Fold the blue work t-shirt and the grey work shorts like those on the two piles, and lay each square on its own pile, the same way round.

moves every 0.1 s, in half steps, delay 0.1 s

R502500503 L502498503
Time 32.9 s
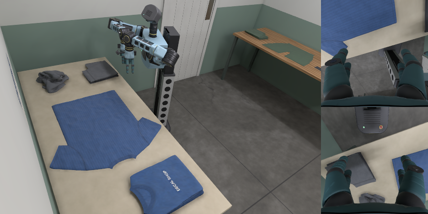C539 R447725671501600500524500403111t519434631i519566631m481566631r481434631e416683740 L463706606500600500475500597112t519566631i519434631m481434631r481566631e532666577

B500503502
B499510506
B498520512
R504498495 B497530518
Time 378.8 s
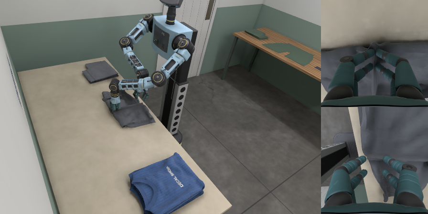C539 R488764589500600500412500453035t518474632i519526632m481526631r481474631e453687654 L443777567500600500455500589000t518509628i519493627m481491628r481508628e517699565

hold
hold
hold
R504502503t500498500i500501500m500501500r500498500
R504506503498500501500t500496500i500504500m500504500r500496500
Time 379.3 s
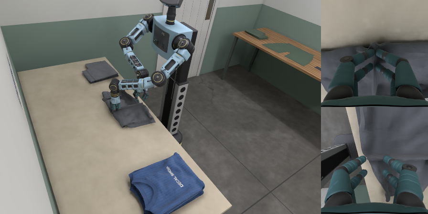C539 R488764589500600500411500455035t518474632i519526632m481526631r481474631e454687654 L443777567500600500455500589000t518509628i519493627m481491628r481508628e517699565

R506512503
R506518503497500504500t500496500i500504500m500504500r500496500e506502494
R506520503t500496500i500504500m500504500r500496500
R504522503497500504500t500495500i500504500m500505500r500495500
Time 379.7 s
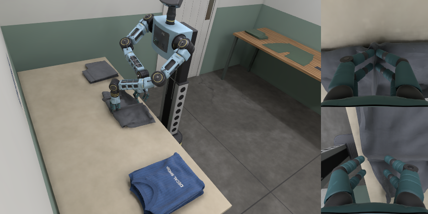C539 R489766589499600499411499455044t518470632i519530631m481530631r481470631e455688653 L443777567500600500455500589000t518509628i519493627m481491628r481508628e517700565

R504522503497500504500i500504500m500505500r500495500
R504522503t500496500i500505500m500505500r500495500
R504522503497500504500t500496500i500505500m500504500r500495500
R504524503
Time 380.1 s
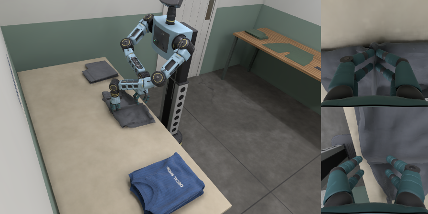C539 R490770589497600498411497455053t518465632i519535631m481535631r481465631e456690653 L443777567500600500455500589000t518509628i519493627m481491628r481508628e517700565

R504524503497500504500
R502524503
R501522502
R499522503
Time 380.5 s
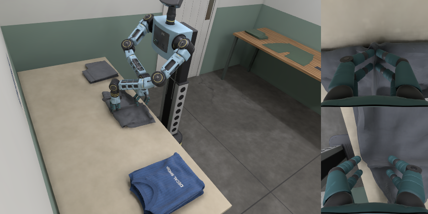C539 R490774590495600497411495455058t518463632i519537631m481537631r481462631e458691653 L443777567500600500455500589000t518509628i519493627m481491628r481508628e517700565

R499524503
R502524503
R501524502
R503522501
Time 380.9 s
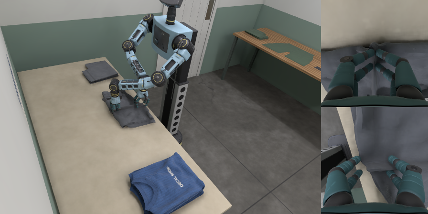C539 R490777590495600497411495455058t518463632i519537631m481537631r481462631e459693653 L443777567500600500455500589000t518509628i519493627m481491628r481508628e517700565

R501520502
R501514502
R499508503
hold
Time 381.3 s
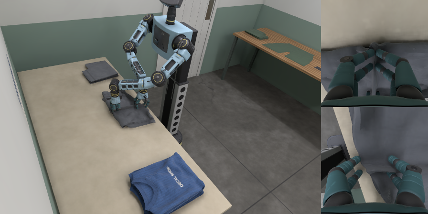C539 R490781589495600497411495455058t518463632i519537631m481537631r481462631e461694653 L443777567500600500455500589000t518509628i519493627m481491628r481508628e517700565

hold
Rt500500499
hold
R498502501t500510499i500485498m500485498r500515498
R493502499t500521496i500469492m500469492r500531492
R492502498t500532490i500453480m500453480r500547480
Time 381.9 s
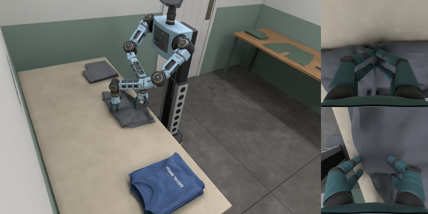C539 R490781589495600497411494456048t518468631i519532631m481532631r481468631e461694653 L444777567500600500455500589000t518509628i519493627m481491628r481508628e517700565

R492502498t500529489i500459480m500459480r500540481
R492500498t500517495i500479491m500480491r500520492
R492500498t500509499i500491498m500487496r500513496
R490498499t500504500i500498501m500494499r500506499
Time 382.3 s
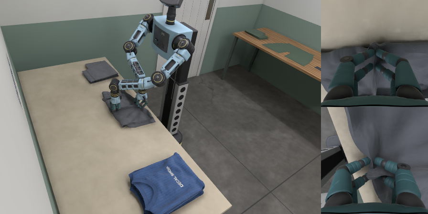C539 R488781589495600497411495455001t518487627i519505624m481508625r481492625e461694653 L444777567500600500455500589000t518509628i519493627m481491628r481508628e517700565

R490500499t500495502i500509504m500506503r500493503
R490500499t500489503i500518506m500516505r500484505
R492500498i500517506r500485505
R495500498t500494502i500515504m500513503r500490503
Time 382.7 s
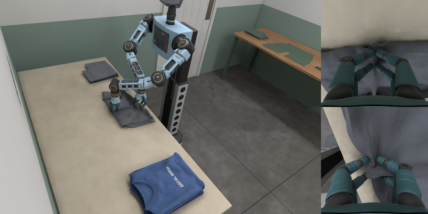C539 R487781588495600497411495455022t518478630i519517629m481517629r481481630e461694653 L443777567500600500455500589000t518509628i519493627m481491628r481508628e517700565

R495500498i500506502m500505502r500498501
R495502498t500508498i500488497m500488497r500514496
Rt500519493i500471488m500472488r500529487
R497502502t501527487i500460476m500461476r500540476
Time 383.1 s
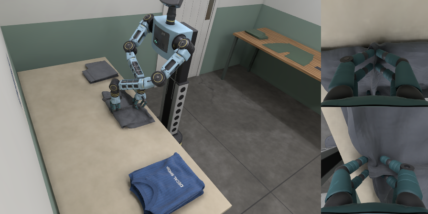C539 R486781587495600497411494456010t518485629i519511628m481510628r481489628e461694653 L443777567500600500455500589000t518509628i519493627m481491628r481508628e517700565

Rt500519492i500473485m500474485r500526485
Rt500510496i500486493m500484492r500517492
Rt500507498i500490496m500488495r500513495
R498500501t500510497i500487494m500485493r500516493
Rt500518492i500476485m500474484r500527484
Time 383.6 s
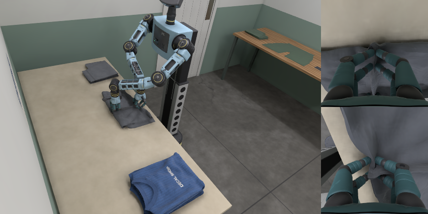C539 R486781587495600497411494455002t518488628i519506627m481507627r481492628e461694653 L444777567500600500455500589000t518509628i519493627m481491628r481508628e517700565

Rr500526484
Rt500516493i500478488m500476486r500524486
Rt500523487i500468477m500466475r500534475
Rt500525484i500466473m500464471r500536471
Rt500526484i500466472m500464470r500537470
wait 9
R501494502 L502494503
R501488502 L501488502
R501478502501498497500e487486498 L501480502
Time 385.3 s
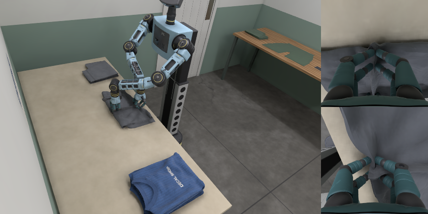C539 R485781587495600497411494455001t518488628i519506627m481507628r481492628e461694653 L443777567500600500455500589000t518509628i519493627m481491628r481508628e517700565

R501470502 L501472502
R502466503 L501468502
R502464503501500497500m500464470 L501466502
R502464503 L501466502
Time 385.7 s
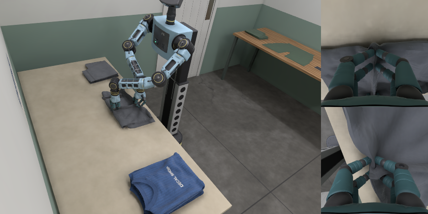C539 R485776587496600497411496455001t518488628i519506627m481507628r481492628e458691653 L443772567500600500455500589000t518509628i519493627m481491628r481508628e518699563

R502464503503500496500 L499466503
R502464503 L501466502
R502462503 L501466502
R502462503 L501468502
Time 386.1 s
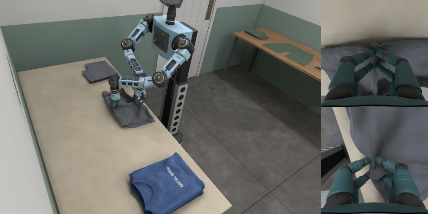C539 R486771587498600498411497455001t518488628i519506627m481507628r481492628e456690653 L443768567500600500455500589000t518509628i519493627m481491628r481508628e519698562

R504462503501500497500 L501466502
R502464503 L501466502
R502464503503500496500 L501466502
R502470503 L501472502
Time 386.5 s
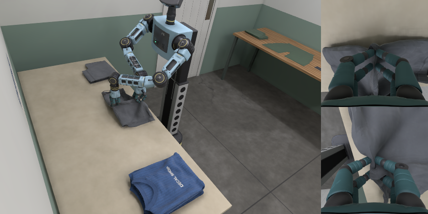C539 R486765588499600499411499455001t518488628i519506627m481507628r481492628e453687654 L443762567500600500455500589000t518509628i519493627m481491628r481508628e519697559

R502476503 L501478502
R501484502 L499486503
hold
hold
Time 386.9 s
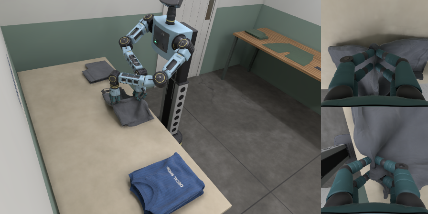C539 R486761588500600500411500455001t518488628i519506627m481507628r481492628e453686654 L443759567500600500455500589000t518509628i519493627m481491628r481508628e519696559

hold
hold
R502488503500502500500e496490497 L501486502500502500500e497502504
R504474503500504500500e492484498 L501474502500504500500
R502456503 L501456502
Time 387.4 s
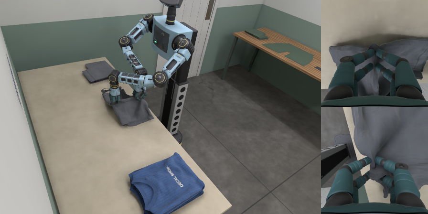C539 R486761588500600500411500455001t518488628i519506627m481507628r481492628e453686653 L443758567500600500455500589000t518509628i519493627m481491628r481508628e519696559

R502442503 L501442502
R500434504 L499432503
R500430504 L499430503
R497430504 L499430503
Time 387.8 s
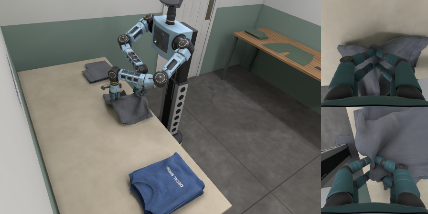C539 R486753588500600500410500456001t518488628i519506627m481506628r481492628e450682653 L443750567500600500457500590000t518509628i519493627m481491628r481508628e519694557

R497430504 L499432503
R497432504 L499432503
R499432503e487468498 L497434504
R497434504e487468498 L497434504
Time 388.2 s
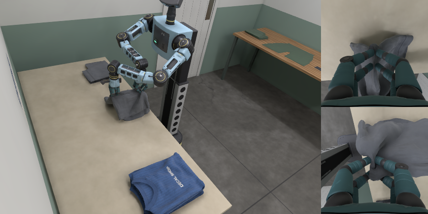C539 R486740588500600500410500456001t518488628i519506627m481506628r481492628e447677654 L442738567500600500456500590000t518509628i519493627m481491628r481508628e518690555

R497436504e489468497 L497436504
R497436504 L497436504
R497436504 L497434504e484464488
R497434506 L497432504500498500500e484454484
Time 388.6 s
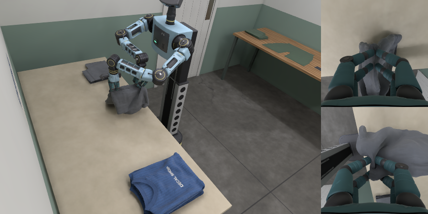C539 R485730588500600500410500456001t518488628i519506627m481506628r481492628e445672653 L442728567500600500456500590000t518509628i519493627m481491628r481508628e516686553

R497432506500498500500 L499430503e484446479
R496430509500496500500 L498430501500496500500e485444481
R493430508500494500500 L498430501500496500500e486444483
R492430511500494500500 L498430501500494500500e483442486
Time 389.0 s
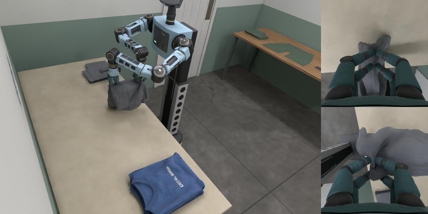C539 R484719589500600500411500455001t518488628i519506627m481506628r481492628e443667654 L441717567500600500455500589000t518509628i519493627m481491628r481508628e514678550

R490434510500494500500 L498434501500494500500e486440487
R491440512500492500500 L497438499500492500500e488444491
R489446513500492500500 L497444499500492500500e489446492
R490456515500490500500 L496454500500490500500e491456496
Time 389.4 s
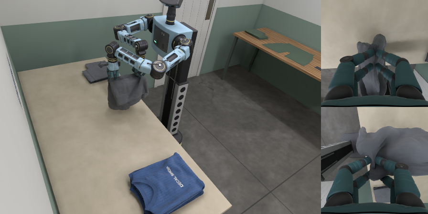C539 R483710590500600499412500452001t518488628i519506627m481506628r481492628e442664654 L441708567500600500452500588000t518509628i519493627m481491628r481508628e513671548

R487464514500490500500 L497464502500490500500e490464499
R486474517503490501500 L497474502500488500500e491470500
R485482518503488501500 L496480500500488500500e494476501
R482486521503484501500 L495486498500484500500e492476502
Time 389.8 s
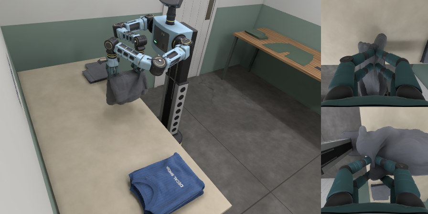C539 R480703592500600500415500447001t518488628i519506627m481506628r481492628e440661656 L440701566500600500447500585000t518509628i519493627m481491628r481508628e512664547

R477488524500480500500 L495488498500480500500e498480501
R471490530500476500500 L495488498501476502500e496478500
R468492534501474502500e475482534 L497490499501474502500
R463492536501470502500e475472537 L497490499501470502500
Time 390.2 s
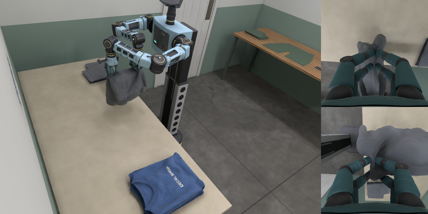C539 R476702596500600500422500438001t518488628i519506627m481506628r481492628e437660661 L439700565500600500438500578000t518509628i519493627m481491628r481508628e512660547

R461492537503468501500e473470542 L499490498501468502500
R457492538503466501500e476486543 L499492498501466502500
R453492540504464503500e477494545 L500492500501464502500
R452492541502462503500e478496547 L503494501501462502500
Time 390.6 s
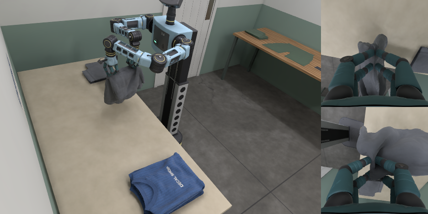C539 R470701601499600501434500425001t518489628i519506627m481506628r481492628e433656668 L438698565499600501425499566000t518509628i519493627m481491628r481508628e512660547

R449494540502462503500 L504494503502462503500
R448494538502460503500 L505494504502460503500
R447496536502460503500 L505494504502460503500
R446496535502460503500 L507494505501460502500
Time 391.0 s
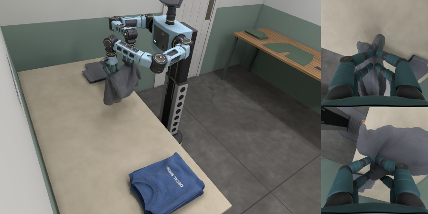C539 R461700607497600501452500412001t518489628i519506627m481506628r481492628e429656676 L438698565497600501412497548000t518509628i519493627m481491628r481508628e513660546

R447496532502462503500 L508496507501462502500
R448496529502462503500 L509496509501462502500
R449498528502464503500 L508498510501462502500
R450498525502464503500 L509498511500464504500
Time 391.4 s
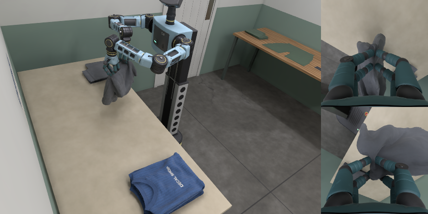C539 R452699612495600501473500404001t518489628i519506627m481506628r481492628e427656683 L439697566496600501404495527000t518509628i519493627m481491628r481508628e513661545

R451498523502464503500 L509498511500464504500
R452498520502464503500 L510498513500464504500
R452498520502464503500 L510498515501464502500
R451498518500464504500 L511498517501464502500
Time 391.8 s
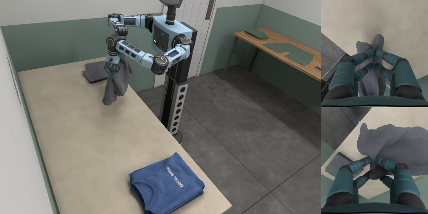C539 R444699615494600500492500400001t518489628i519506627m481506628r481492628e426656688 L440697567493600500401493507000t518509628i519493627m481491628r481508628e515662545

R450498516500464504500 L511498517499464503500
R451498515499464503500 L511498519499464503500
R450498514499464503500 L512498521499464503500
R449498512500464504500 L510498522499464503500e500496500
